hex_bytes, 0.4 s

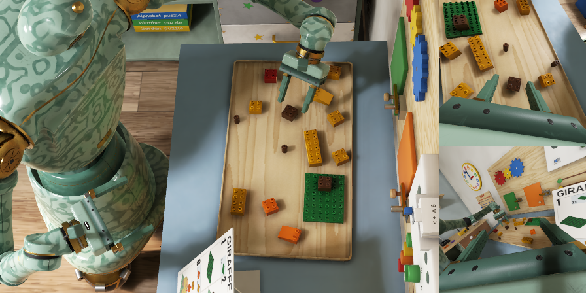R -313 1377 638, 87 7 49, 47 17 -86, 110. L 34 1581 1002, -32 79 -53, -85 1 53, 58. Base. Camera 2356, -8 87 49, 100 10 0

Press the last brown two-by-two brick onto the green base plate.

8008008008008008000007D782A7FB7D680581B799800800800
